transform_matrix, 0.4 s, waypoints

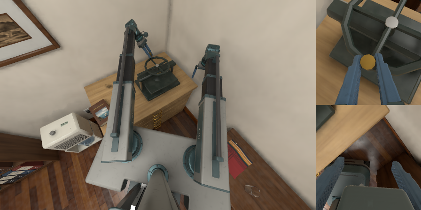R 663 -178 928, 0 0 -100, 0 -100 0, 80. L 774 240 971, -10 -56 -82, -98 18 0, 22. Camera 23 15 1608, 43 9 -90, 21 -98 0
right matrix: 1.000 0.000 -0.002 0.663 0.000 -1.000 -0.001 -0.178 -0.002 0.001 -1.000 0.928; gripper: 0.080
left matrix: -0.147 -0.984 -0.103 0.774 -0.806 0.180 -0.564 0.240 0.574 0.000 -0.819 0.971; gripper: 0.022

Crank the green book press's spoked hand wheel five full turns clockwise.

right matrix: 1.000 0.000 -0.001 0.663 0.000 -1.000 0.000 -0.177 -0.001 0.000 -1.000 0.928
left matrix: -0.145 -0.985 -0.094 0.804 -0.805 0.173 -0.567 0.142 0.575 -0.007 -0.818 0.971; gripper: 0.017
